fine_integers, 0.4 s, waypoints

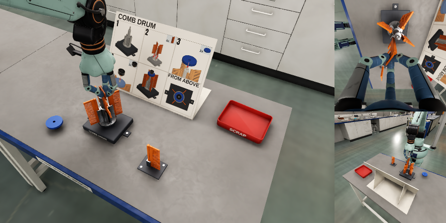R 485 132 204, 0 0 -100, 93 -37 0, 0, tips 0 -10 146, 6 5 145, -5 5 146. Base. Camera 163 -342 704, 55 41 -73, 60 -80 1
48531,13221,20366,25970,17639,-68,20,0,-999,14636,562,454,14501,-544,455,14583,0,0,0

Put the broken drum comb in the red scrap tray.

49136,12425,28366,25974,17640,-95,493,0,607,13732,-1129,-643,13300,1248,-655,13281,-83,-30,0
